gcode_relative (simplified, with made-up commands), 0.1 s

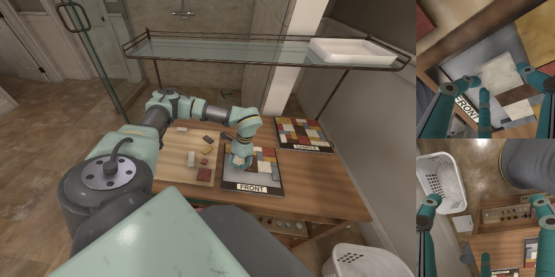R 367 -264 235, 0 0 -100, 0 100 0, 142, tips 0 -82 147, 71 41 147, -71 41 147. L 446 262 55, -2 -2 -100, 77 63 -3, 46, tips 0 61 146, 12 -10 148, -12 -10 149. Base. Head 47 46. Camera 80 59 622, 47 51 -72, 73 -68 0

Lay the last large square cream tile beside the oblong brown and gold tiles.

T2 G91 G1 X-0.5 Y0.1 Z-4.6 A0.3 B0.5 C0.0 S30.8
